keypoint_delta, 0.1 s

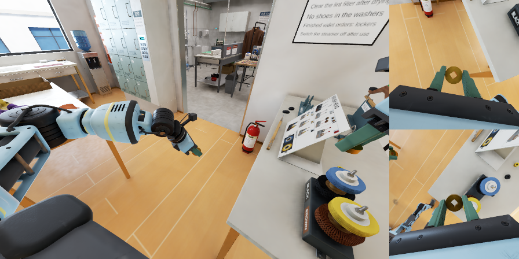R 343 193 209, -7 96 26, 96 0 27, 37. L 9 398 390, 52 82 23, 40 0 -91, 37. Base. Camera 1326, 0 60 80, 100 0 0

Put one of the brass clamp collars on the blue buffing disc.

R499500500512499503489499497 L499500500496499511506499488 B507466513
